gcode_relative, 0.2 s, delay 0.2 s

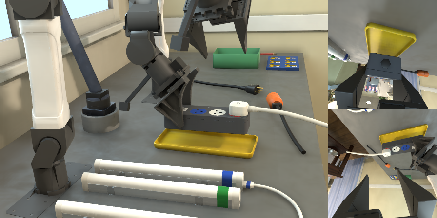R 371 -138 249, 21 56 -80, -98 10 -18, 75. L 251 -43 64, 67 2 -74, -3 100 0, 62. Camera 529 -832 404, -36 87 -35, 93 36 -6

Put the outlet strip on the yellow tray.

T2 G91 G1 X0.6 Y-2.2 Z0.3 A-0.6 B-0.1 C0.0 S51.0
